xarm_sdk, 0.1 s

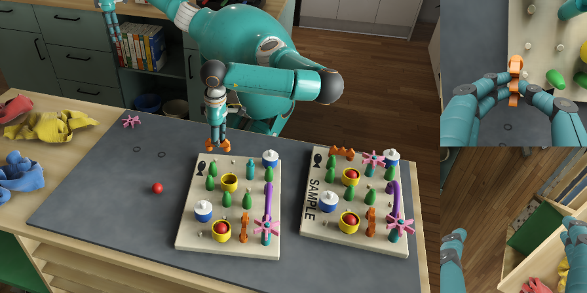R 363 -377 1057, 0 1 -100, 32 95 1, 126, tips 0 -75 146, 12 74 147, -12 74 147. L 428 327 956, -7 -4 -100, 76 64 -8, 6, tips 0 12 144, 12 -10 146, -12 -10 146. Base. Camera 983 977 1661, -50 -57 -65, -75 67 -2
right.set_servo_cartesian([363.5, -377.2, 1057.2, 179.5, -0.1, 161.4])
right.set_gripper_position(850)
right.move_thumb(0.0, -74.9, 145.6)
right.move_index(11.5, 73.6, 146.7)
right.move_middle(-11.5, 73.6, 146.7)
left.set_servo_cartesian([427.6, 326.5, 955.5, -175.4, -0.9, 130.1])
left.set_gripper_position(37)
left.move_thumb(0.0, 12.4, 144.2)
left.move_index(11.5, -10.4, 146.1)
left.move_middle(-11.5, -10.2, 146.1)
base.move(0.0, 0.0, 0.0)

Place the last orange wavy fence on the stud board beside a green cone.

right.set_servo_cartesian([363.6, -377.2, 1057.2, 179.6, -0.1, 161.4])
left.set_servo_cartesian([424.3, 350.1, 942.2, -175.3, -1.4, 130.5])
left.set_gripper_position(0)
left.move_thumb(0.0, -14.1, 129.6)
left.move_index(11.5, 10.8, 135.8)
left.move_middle(-11.5, 10.4, 135.4)
